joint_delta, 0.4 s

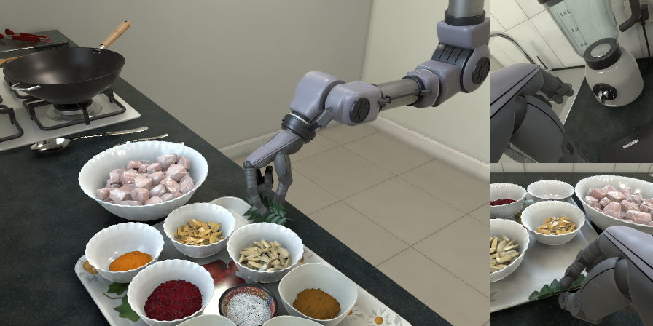R joints -15 -4 108 -1 -49 41, 426 -228 30, 23 43 -87, 85 -53 -4, 0, tips 15 38 123, 21 56 124, 5 45 64, -12 42 57, -28 40 52. L joints 24 16 101 -7 -88 40, 576 426 253, 14 -1 -99, -74 -66 -10, 96, tips 15 12 123, 26 -105 124, 5 -106 125, -16 -106 122, -40 -102 103. Torso joints 643. Camera 851 292 508, -50 -70 -50, -82 57 2

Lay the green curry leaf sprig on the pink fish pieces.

R497498543499467498501t501502500i500498500m500499501r500499501l500499501
